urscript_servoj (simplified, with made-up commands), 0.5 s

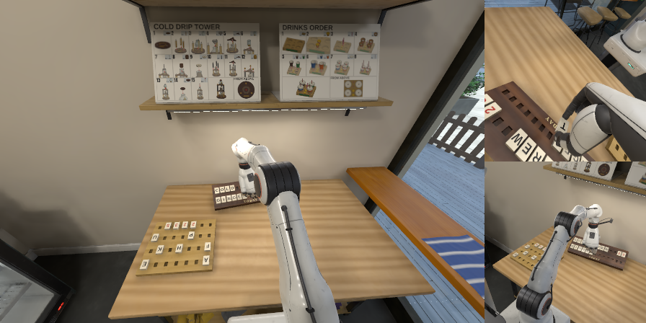R joints -8 46 66 -37 98 142, 720 48 117, 38 5 -92, -87 -33 -37, 18, tips 21 40 176, 21 94 178, 9 64 89, -14 60 80, -31 60 72. Torso joints 520. Base. Camera 31 150 805, 82 -6 -57, -7 -100 0
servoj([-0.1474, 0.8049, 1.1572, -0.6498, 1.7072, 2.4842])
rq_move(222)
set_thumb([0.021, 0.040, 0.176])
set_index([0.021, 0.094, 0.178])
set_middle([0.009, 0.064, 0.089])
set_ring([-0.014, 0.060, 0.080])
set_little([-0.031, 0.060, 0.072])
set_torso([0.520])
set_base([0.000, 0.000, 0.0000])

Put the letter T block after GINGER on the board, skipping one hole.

servoj([-0.0621, 0.9127, 1.0394, -0.5442, 1.6907, 2.5426])
rq_move(250)
set_thumb([0.022, 0.051, 0.174])
set_index([0.023, 0.084, 0.175])
set_middle([0.009, 0.063, 0.089])
set_little([-0.030, 0.059, 0.072])
set_base([0.000, 0.000, -0.0001])
